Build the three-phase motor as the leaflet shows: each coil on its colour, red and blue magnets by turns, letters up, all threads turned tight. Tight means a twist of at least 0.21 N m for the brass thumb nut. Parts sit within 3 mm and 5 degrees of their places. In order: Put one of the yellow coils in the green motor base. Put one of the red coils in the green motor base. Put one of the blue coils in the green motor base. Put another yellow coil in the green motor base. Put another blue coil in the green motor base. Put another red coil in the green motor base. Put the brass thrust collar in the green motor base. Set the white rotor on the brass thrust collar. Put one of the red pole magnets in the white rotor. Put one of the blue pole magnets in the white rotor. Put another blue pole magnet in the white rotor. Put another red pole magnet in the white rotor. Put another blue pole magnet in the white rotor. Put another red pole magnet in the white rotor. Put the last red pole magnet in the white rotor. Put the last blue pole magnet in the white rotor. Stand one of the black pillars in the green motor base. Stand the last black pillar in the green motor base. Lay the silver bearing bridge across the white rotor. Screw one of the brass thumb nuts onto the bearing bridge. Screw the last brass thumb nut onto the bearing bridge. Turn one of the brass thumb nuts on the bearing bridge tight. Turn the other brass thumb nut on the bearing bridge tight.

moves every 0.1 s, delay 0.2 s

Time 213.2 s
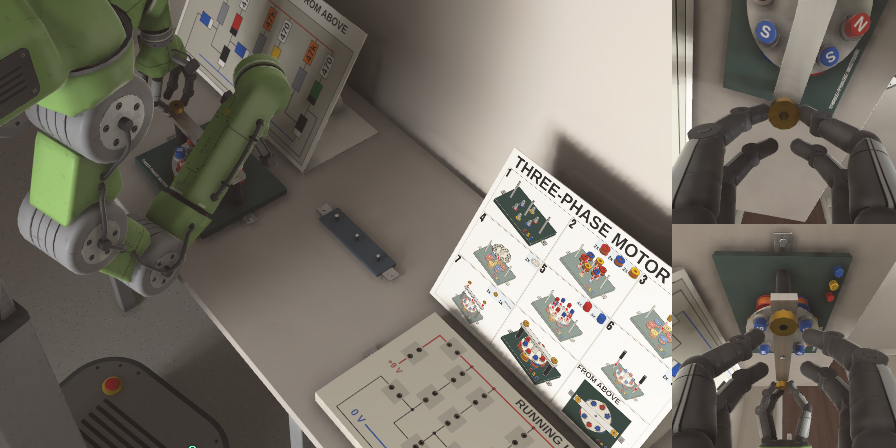C548 R445763531469588536425500434034t519475647i518525646m482524646r482476646e423740452 L413771570499600501439500421022t518519647i518480647m482488645r482514645e357728521

R500500497496466494500 Lt500493498i501509497m500496501r500504501
R500501497497464493500 Lt500495498i501507498m500494502r500506502
R500501496499462492500 Lt500496498i501506498m500494502r500506502
R500501496500462492500 Lt500496499i501505499m500495502r500505502
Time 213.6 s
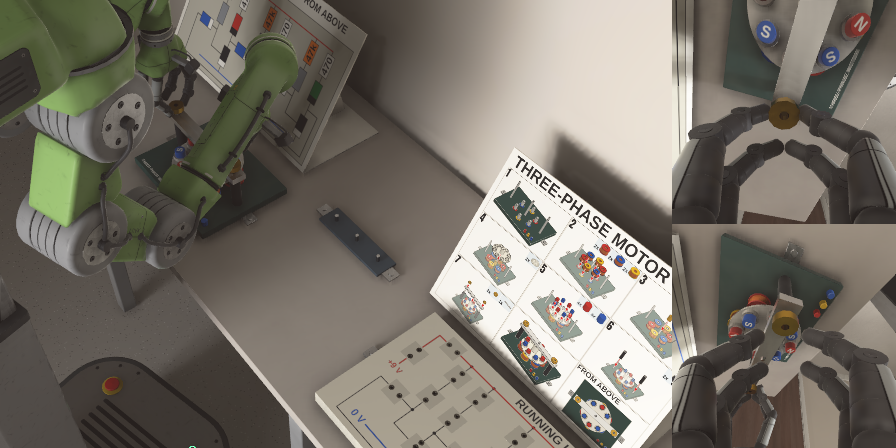C548 R445763530464592517456500410034t519475647i518525646m482524647r482476646e427731459 L413770570499600501439500421022t518519647i518481647m482492643r482510643e357728521

R500500496500462491500 Lt500495499i501508498m500499501r500501501
R499499496501462491500 Lt500492497i501512496m500504498r500495498
R498499496502462492500 Li501512496m500505498
R499499496503463493500 Lt500493498i501511497m500503499r500497499
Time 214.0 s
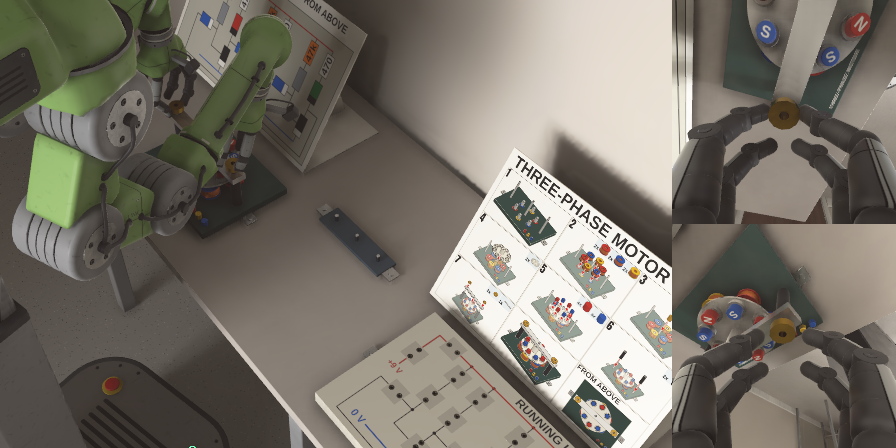C548 R446763528469595500503501400034t519475647i518525646m482524647r482476646e428719463 L413771570499600501439500421023t518519647i518480647m482486645r482515645e357728521

R499499496504463493500e494499496 Li501510497m500500501r500501500
R499500496506462493500e494507493 Li501510497m500499500r500501501e501501501
R499500496506462494500 Lt500494498i501509497m500499500r500502501
R500499496506463495500 Lt500495499i501508498m500498501r500502501
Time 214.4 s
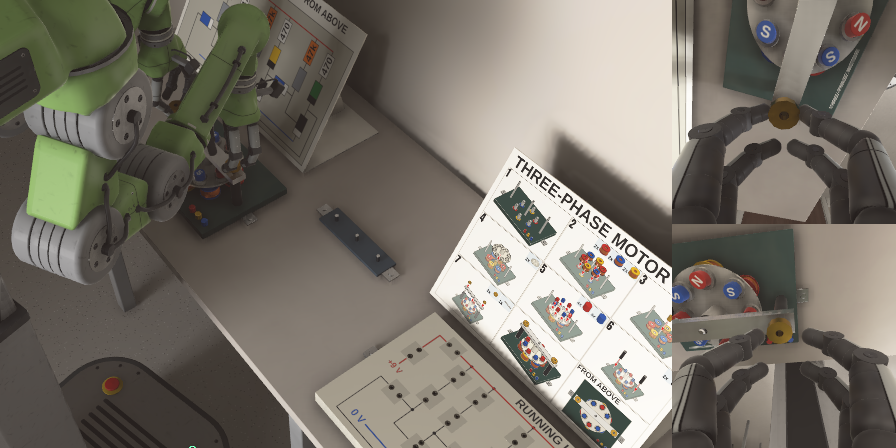C548 R446763526485598489560500420034t519475647i518525646m482524647r482476646e426715463 L413771570500600501439500421022t518519647i518481647m482490644r482511644e357728521

R499499495507464497500 Lt500496499i501507498m500496501r500503501
R499500495507467498500 Li501506498r500503501
R500500497505473498500 Lt500497499i501505499m500497501r500503501
R500500498504480499500 Li501505499m500498501r500503501
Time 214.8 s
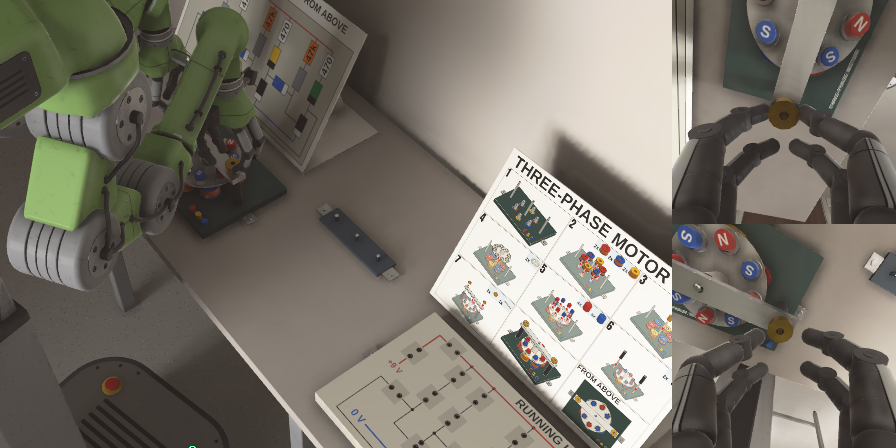C548 R446763525497600493590500457034t519475647i518525646m482524647r482476646e423716457 L413771570499600501439500421022t518519647i518480647m482489645r482513645e357728521

R499499498503488500500 Lt500496499i501507498m500499500r500501500
R499500498501495500500 Li501507498m500501500r500499500
R500499499500498500500 Li502507498
Lt500495498i502508497m500502499r500498499
